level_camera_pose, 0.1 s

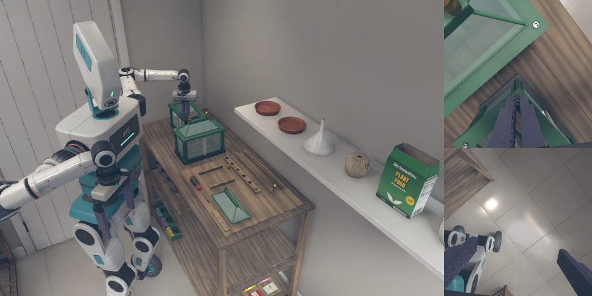R -332 817 797, 0 100 0, -32 0 -95, 128. L -211 987 1773, -1 100 -1, -100 -1 5, 8. Base. Camera 1159, 0 56 83, 100 0 0
R417704449500600500468500405128 L447747693499600499400499505008 B500500500

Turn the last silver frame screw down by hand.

L447747693498600499415499553000
